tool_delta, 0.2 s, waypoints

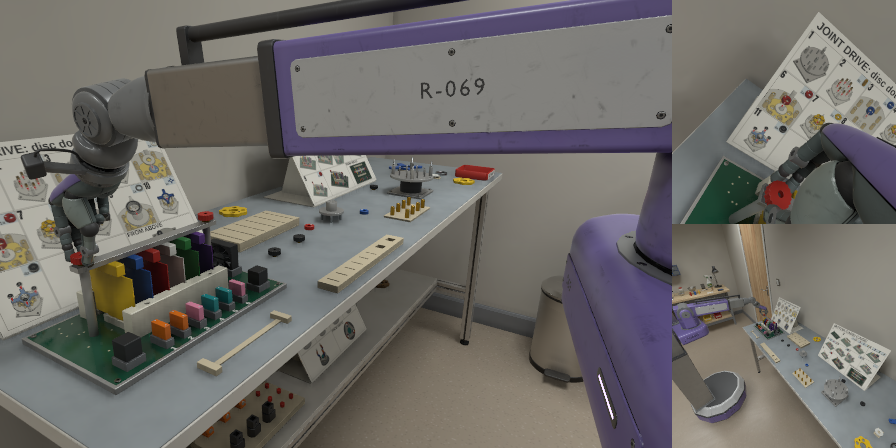R -351 255 609, 0 100 -1, -78 0 63, 19, tips 14 29 121, 23 63 123, 5 63 122, -8 28 66, -17 31 57. Base. Camera 394, 1 32 95, 100 -2 0

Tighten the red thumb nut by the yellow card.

R499501499500500540485t504530486i497482494m500485492r500500497l500500500 B500500500
